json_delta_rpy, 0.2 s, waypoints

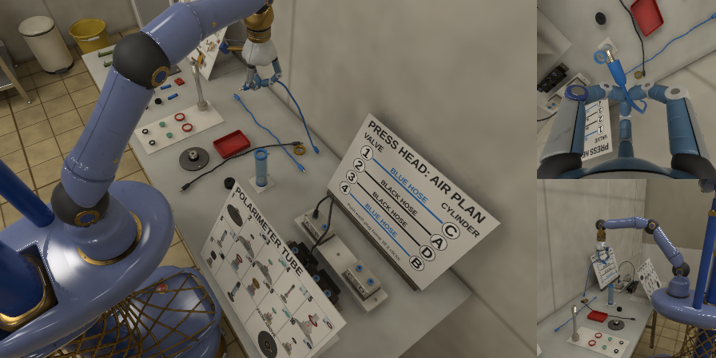R 595 78 355, 1 0 -100, 93 36 1, 5, tips 0 -10 133, 10 6 133, -10 3 132. Base. Camera 142 -563 982, 35 47 -81, 80 -60 0

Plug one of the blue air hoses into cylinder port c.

{"arm": {"position": {"x": -10.2, "y": -15.7, "z": 33.8}, "rotation": {"roll": -0.1, "pitch": 0.3, "yaw": 18.4}, "grip": 0.00, "thumb": {"thumb_x": 0.0, "thumb_y": 2.6, "thumb_z": -2.1}, "index": {"index_x": -4.9, "index_y": -3.1, "index_z": -3.0}, "middle": {"middle_x": 4.2, "middle_y": -0.6, "middle_z": -2.5}}}
